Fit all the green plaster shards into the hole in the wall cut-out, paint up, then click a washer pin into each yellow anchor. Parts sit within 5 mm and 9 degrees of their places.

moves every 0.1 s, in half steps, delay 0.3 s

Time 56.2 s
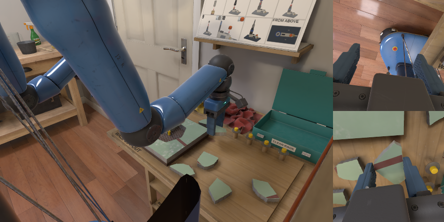C531 R542613399501600500569500572049e486568343 L423608460500600500578500437094e384573395

R449500505500572500500
R450500507501572502500
R452498505501572502500
R451500504500574500500
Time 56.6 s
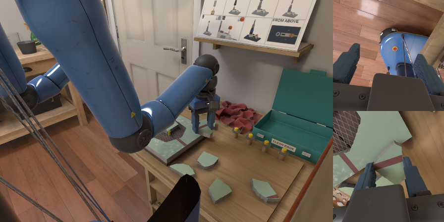C531 R530613400500600499597500526049e480570341 L423608460500600500578500437094e384573395

R450500507500574500500
R450500507500572500500
R450498507500572500500
R452498505501572502500
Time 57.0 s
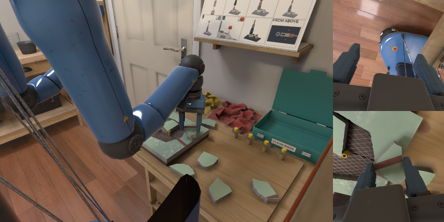C531 R519613401500600499595500470049e475571337 L423608460500600500578500437094e384573395

R454500504501568502500
R461506504500558500500
R470512502500544500500
R482514503501526502500
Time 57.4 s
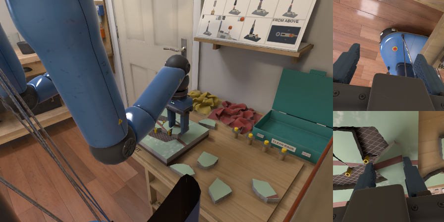C531 R509613402500600500566500424049e471572334 L423608460500600500578500437094e384573395

R493514500501512502500
R499510498
hold
hold
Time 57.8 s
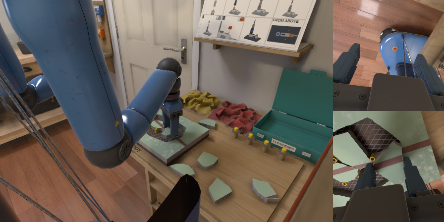C531 R503616403499600500542500409049e469572332 L423608460500600500578500437094e384573395

hold
R500500500
R498502501
R498506501
R500508500
R500510500
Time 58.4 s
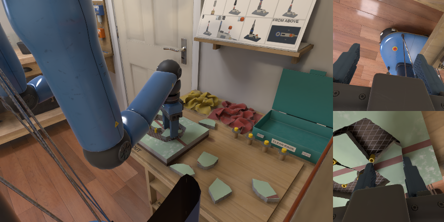C531 R503617403499600500541500409049e469572332 L423608460500600500578500437094e384573395

R499510498
R500510497
R500508497
R502506499
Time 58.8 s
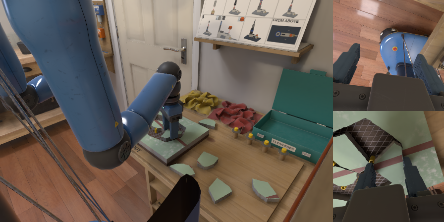C531 R503619403499600500541501409049e469572332 L423608460500600500578500437094e384573395

R500502500
hold
hold
R500500500500502500510
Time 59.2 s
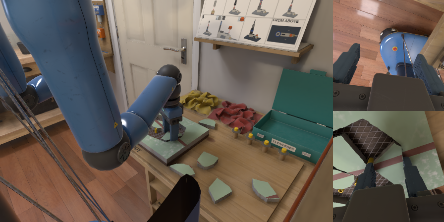C531 R503621403499600500541501409049e469572331 L423608460500600500578500437094e384573395

R500500500500502500507
hold
hold
R499498498
R500490497500498500500
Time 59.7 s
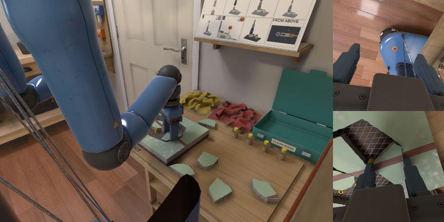C531 R503621403499600500540500408049e469572331 L423608460500600500578500437094e384573395

R502482496500496500500
R511480482500486500500
R523482461500474500509
R537488436500456500500
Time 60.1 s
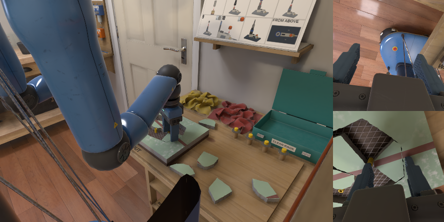C531 R503620402499600500541500409056e469572331 L423608460500600500578500437094e384573395

R549496415499442498514
R558500403499434498500
R560500399500430500500
R559500398499428498500
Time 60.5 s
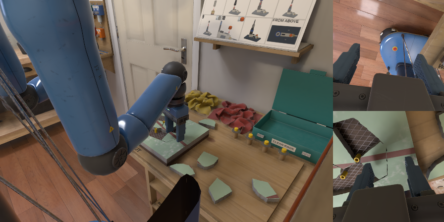C531 R508616394499600500559501419056e467573327 L423608460500600500578500437094e384573395

R559500398499428498500
R560500399499430498500
R558502403499432498500
R549506417497442500500
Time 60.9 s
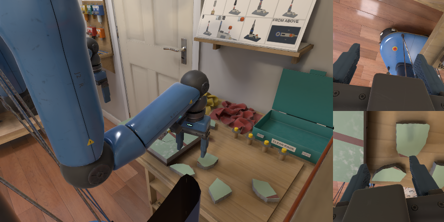C531 R521616372499600500592501460070e462573320 L423608460500600500578500437094e384573395

R538512437497456500500
R523516464499476498500
R509516486499490498500
R502510496
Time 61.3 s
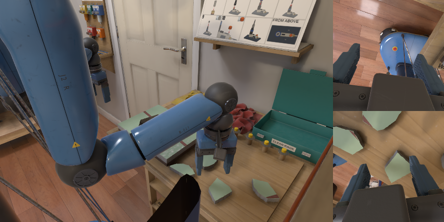C531 R533617351499600500600501509070e461573321 L423608460500600500578500437094e384573395

hold
R500500500
hold
hold
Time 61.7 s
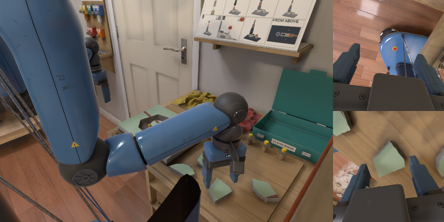C531 R536620346500600500598500521070e461573322 L423608460500600500578500437094e384573395

R502506499500498500500
R500512497
R500520497
R499528496
R500524497
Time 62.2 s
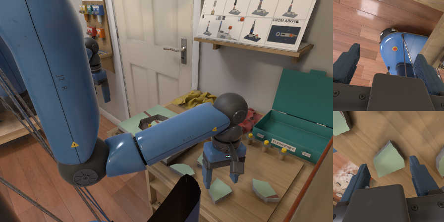C531 R536621346500600499598500521070e461573322 L423608460500600500578500437094e384573395

R500516500500498500481
R500506500
hold
hold
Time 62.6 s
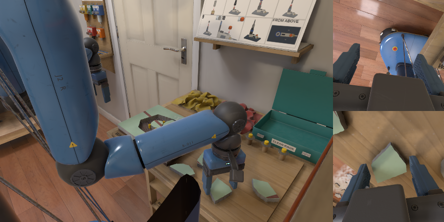C531 R536626345500600499598501522070e460573322 L423608460500600500578500437094e384573395

hold
hold
R500498500500500500491
R500488500
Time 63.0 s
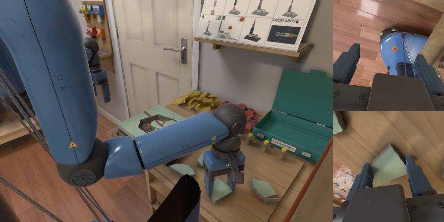C531 R536627345500600500597500522058e460573322 L423608460500600500578500437094e384573395

R500474500
R500454500500502500500
R498442504500506500500
R495450514500516500500
R492466526500530500500
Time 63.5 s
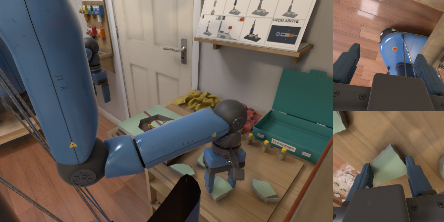C531 R536623345500600499598500522058e460573322 L423608460500600500578500437094e384573395

R487484539500548500500
R481496551500560500500
R478500558500568500500
R478500558500572500500
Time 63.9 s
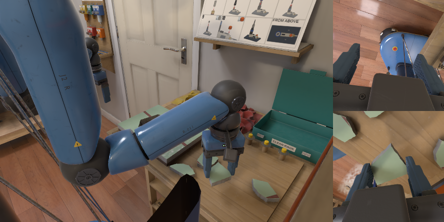C531 R535613350500600499600500504058e462573322 L423608460500600500578500437094e384573395

R478500558501572502500
R478498558503572500500
R478498558502572499500
R476500559500572500500
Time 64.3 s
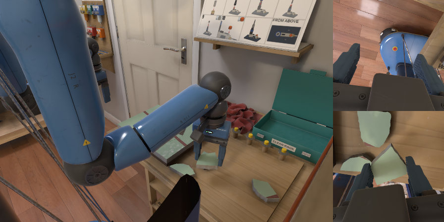C531 R530613362500600499588499453058e463573322 L423608460500600500578500437094e384573395

R476500559501572502500
R479498560503572500500
R479498560502572499500
R478500558500572500500
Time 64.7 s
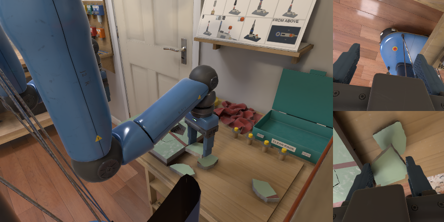C531 R525613376500600499551499414058e466573324 L423608460500600500578500437094e384573395

R478498558501572502500
R478498558501572502500
R476498559502572499500
R476500559502572499500
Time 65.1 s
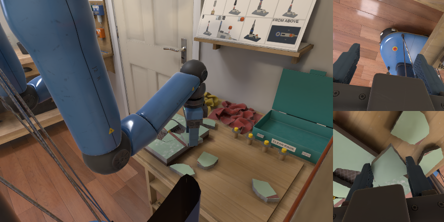C531 R520613389500600499498499400058e470572329 L423608460500600500578500437094e384573395

R478500558501572502500
R481498556501568502500
R484504546500556500500
R486510535500544500500
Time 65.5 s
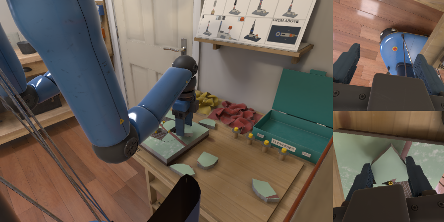C531 R515613402500600500445500416058e473572335 L423608460500600500578500437094e384573395

R491514519502526499500
R495514506502512499500
R498508501
hold
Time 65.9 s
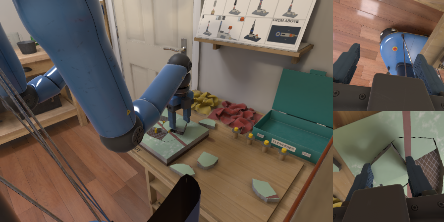C531 R511615412500600500418500443058e475570342 L423608460500600500578500437094e384573395

hold
R500500500
R500502500500498500500
R500504500500496500500
R500508500
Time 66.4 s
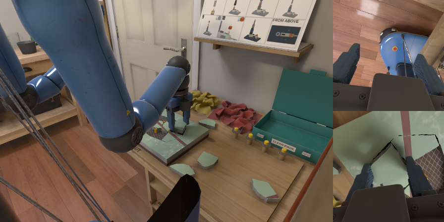C531 R511617412500600501416500446058e475570342 L423608460500600500578500437094e384573395

R500510500
R500508500
R500498500
hold
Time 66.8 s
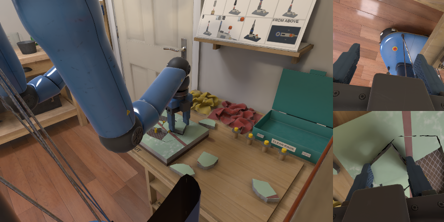C531 R511618412500600501417500445058e475570342 L423608460500600500578500437094e384573395

hold
hold
hold
hold
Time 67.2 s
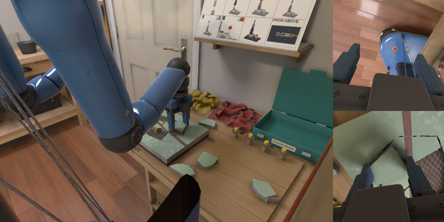C531 R511618412500600501417500445058e475570342 L423608460500600500578500437094e384573395

R499500498
R502502499
R502504499
R500506500
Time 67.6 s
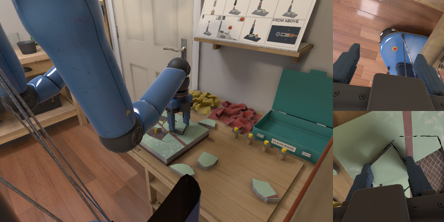C531 R511618412500600501417500445058e475570342 L423608460500600500578500437094e384573395

hold
hold
hold
hold
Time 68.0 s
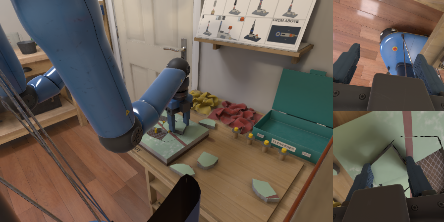C531 R511618412501600501417501445058e475570342 L423608460500600500578500437094e384573395

R502506499
hold
R499504498
R498506497
R499506498
R498506501500500503500
R497504500
R498504501
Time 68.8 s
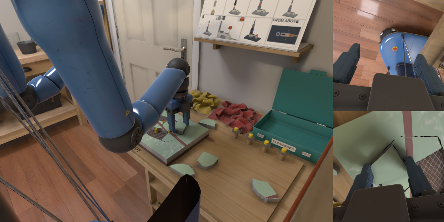C531 R511618412501600501417501445058e474570341 L423608460500600500578500437094e384573395

R500506503
R501506502
hold
R504504502
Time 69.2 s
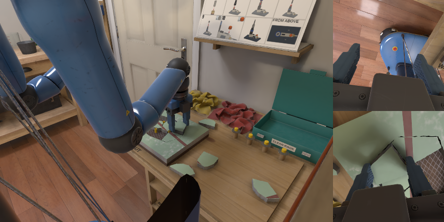C531 R511618412500600501417501445058e475570342 L423608460500600500578500437094e384573395

R504506499
R503506498
R504506495
R502504493
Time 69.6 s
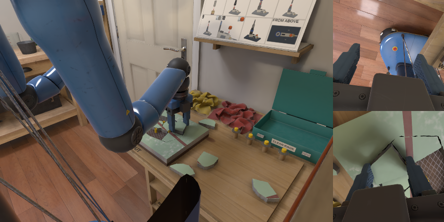C531 R511618413500600501417500445058e475570342 L423608460500600500578500437094e384573395

R500506493
R498506494
R495506494
R494504495
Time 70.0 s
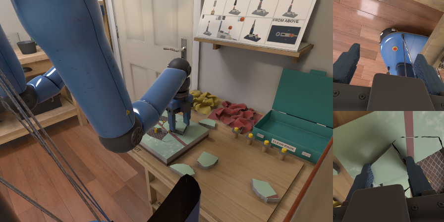C531 R512618412500600501417501444058e475570341 L423608460500600500578500437094e384573395

R492506496
R493506498
R496506501
R495506504
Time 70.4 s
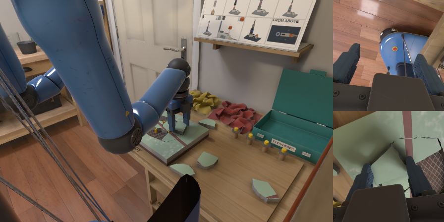C531 R511618412500600501417501444058e474570341 L423608460500600500578500437094e384573395

R494506505
R495504506
hold
R499504498
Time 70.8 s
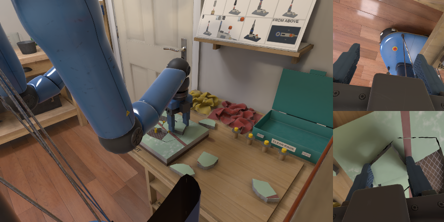C531 R511618412500600500417500445058e474570341 L423608460500600500578500437094e384573395

hold
R500502497
R500504497
R499506498
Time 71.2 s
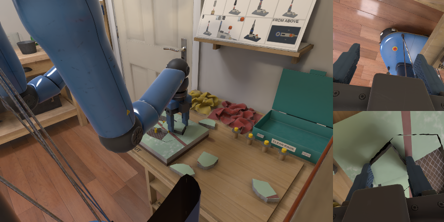C531 R510619413500600501417500445058e474570342 L423608460500600500578500437094e384573395

R500506500
R500504500
R500504500502500499500
R498504501
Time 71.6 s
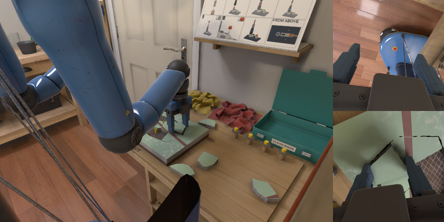C531 R511620413500600501417500445058e474570341 L423608460500600500578500437094e384573395

R500504500
R500504500
R500506500
hold
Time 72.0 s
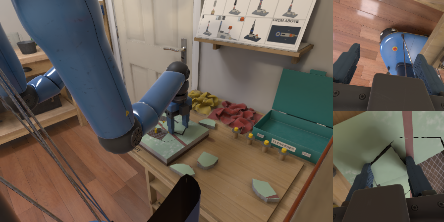C531 R511621413500600501417501445058e474570341 L423608460500600500578500437094e384573395

R500508500498500501500
R500506500
R499506498
R499506498498500501500
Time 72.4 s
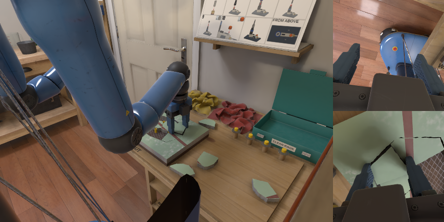C531 R511621413499600501417500445058e474570341 L423608460500600500578500437094e384573395

R501500502500500500500
hold
hold
hold
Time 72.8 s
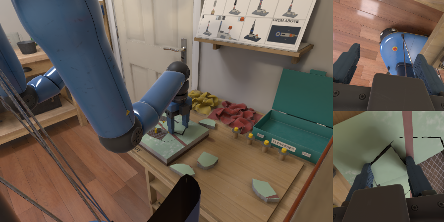C531 R511621413500600500417500445058e474570342 L423608460500600500578500437094e384573395

hold
R500500500500500500510
R500500500500500500507
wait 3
R500492497
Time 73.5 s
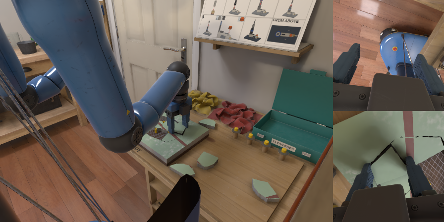C531 R511621413499600501417500445058e475570342 L423608460500600500578500437094e384573395

R502482493
R513478478500496500500
R524478455500490500506
R540486426500484500500
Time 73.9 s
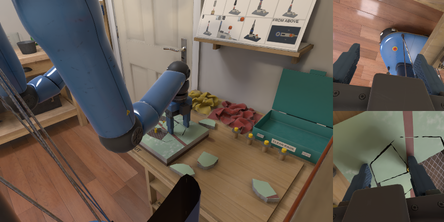C531 R511621413499600500417500445065e475570342 L423608460500600500578500437094e384573395

R555496403500480500510
R563500390500476500500
R561502391499476498500
R552508405499480498500
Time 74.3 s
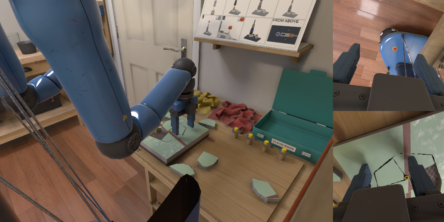C531 R516616403499600501421500439065e474571336 L423608460500600500578500437094e384573395

R540512429497486500500
R523516461497492500500
R510518483499496498500
R504510495
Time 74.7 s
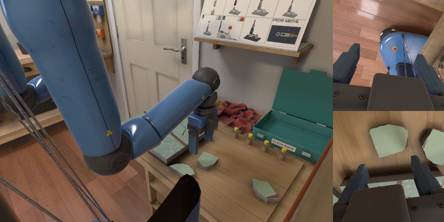C531 R529617380499600501433500426075e470572327 L423608460500600500578500437094e384573395

hold
R500500500500500500500
hold
hold
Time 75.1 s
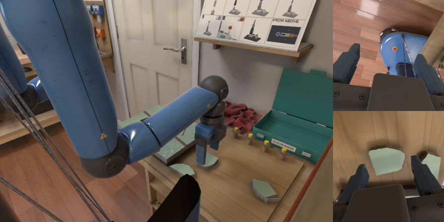C531 R532620374499600500436500423075e469573326 L423608460500600500578500437094e384573395

R500504500500498500500
R498512501500496500500
R497520502
R498526501500498500500
R500522500
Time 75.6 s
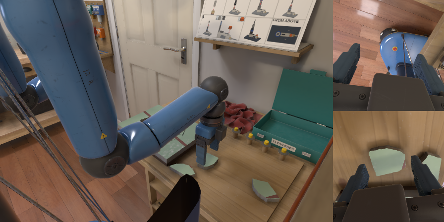C531 R532621374499600500437500423075e469573326 L423608460500600500578500437094e384573395

R500514500500500500480
R500508500
hold
hold
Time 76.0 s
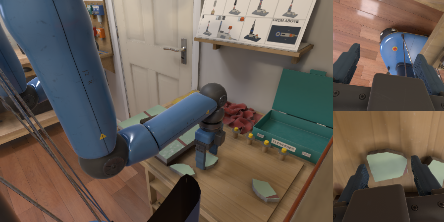C531 R532626374499600500438500422075e469573326 L423608460500600500578500437094e384573395

hold
hold
R500496500
R500486500500500500490
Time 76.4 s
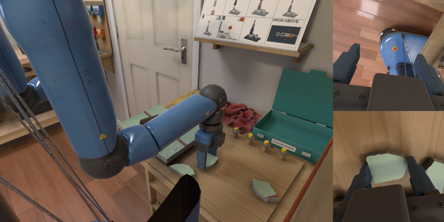C531 R532627374499600500437500422063e469573326 L423608460500600500578500437094e384573395

R500474500
R498456501500498500500
R497442502500494500500
R492450506500484500500
R485466511500470500500
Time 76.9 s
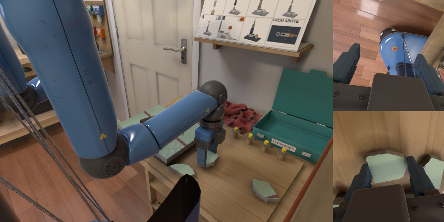C531 R532623374499600500438500422063e469573326 L423608460500600500578500437094e384573395

R479484518500450500500
R472496523500436500500
R469500525500428500500
R467498526500426500500
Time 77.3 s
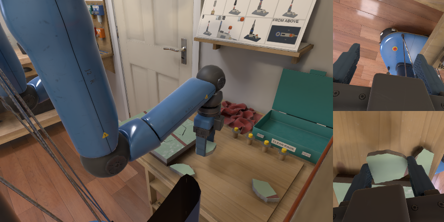C531 R530613376500600500453500412063e470573327 L423608460500600500578500437094e384573395

R467498526501426502500
R467500526501426502500
R467500526500426500500
R467500526500426500500
